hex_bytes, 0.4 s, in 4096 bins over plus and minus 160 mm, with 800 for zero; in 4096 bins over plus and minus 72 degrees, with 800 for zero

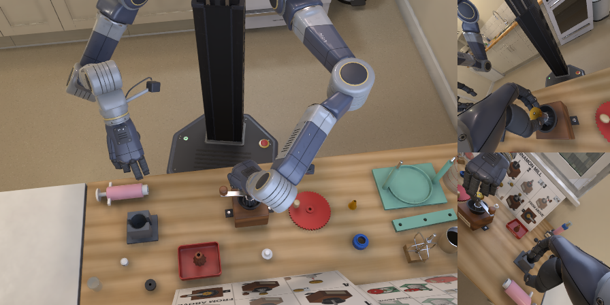R -240 933 534, 0 100 0, 32 0 -95, 33, tips 15 23 124, 24 70 125, 7 70 125, -10 40 66, -21 39 60. L 38 987 491, 0 100 1, 46 1 -89, 19, tips 18 -29 124, 23 -63 125, 6 -64 125, -10 -43 56, -22 -42 51. Base. Camera 1929, -2 85 52, 100 2 0

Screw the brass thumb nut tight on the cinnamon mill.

800800800800800800A94800800800800800800800800800800800800800800800800800800800800800BBF84E8F984180E7938117FE77C82A800800800800800800800800800
